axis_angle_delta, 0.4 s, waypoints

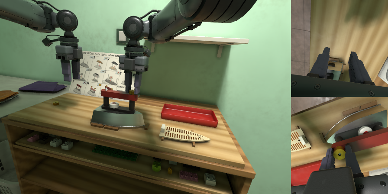R 318 -45 165, 0 0 -100, 10 99 0, 26. L 324 221 180, 0 0 -100, 100 2 0, 42. Base. Camera -204 -221 321, 92 22 -31, 25 -97 7

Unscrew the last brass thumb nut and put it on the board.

right position: 0.0 0.0 0.0; rotation: 0.00 0.00 1.00 53.3; gripper: 0.0
left position: 0.0 0.0 0.0
base: 0.0 0.0 0.0
